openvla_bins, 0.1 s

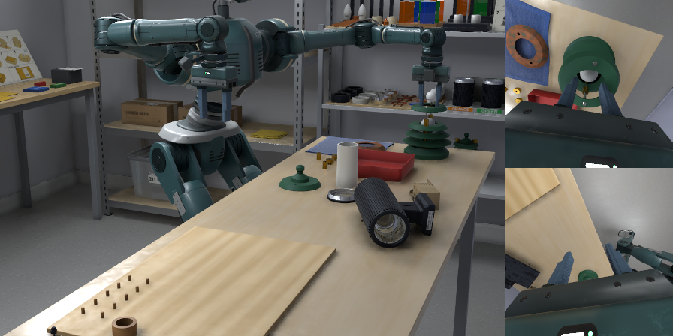R -92 -130 1683, 0 96 26, -81 -15 57, 61. L 566 -207 2199, 1 96 26, 92 10 -39, 39. Base. Camera 1311, -1 -96 -27

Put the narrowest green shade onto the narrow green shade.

128 128 128 128 128 128 141 128 131 128 128 125 127 101 128 128 128
